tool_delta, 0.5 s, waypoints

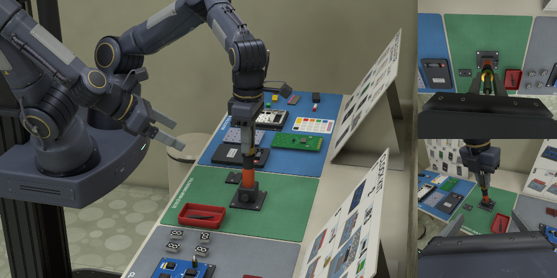R -94 667 1434, 79 59 16, 20 0 -98, 110. L 75 722 1479, 0 100 0, -33 0 -94, 26. Base. Camera 1675, -1 43 90, 100 2 0

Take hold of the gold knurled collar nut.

R500500500 L501499500500500523515 B500500500
